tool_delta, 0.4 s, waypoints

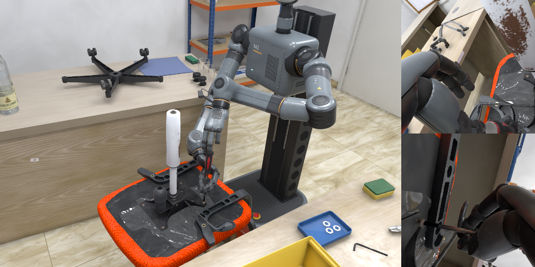R 41 888 975, -31 51 -80, 93 0 -37, 0, tips 17 40 123, 24 53 124, 6 50 124, -13 51 121. L 53 680 994, -3 100 -9, 25 10 96, 44, tips 17 -16 124, 26 -77 125, 6 -77 124, -13 -40 67. Camera 1584, 2 54 84, 100 -3 0

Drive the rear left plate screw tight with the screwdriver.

R500500500t500503499i500499499m500500500r500500500 L495532505513502519503t500501500i500498500m500498500r500500500
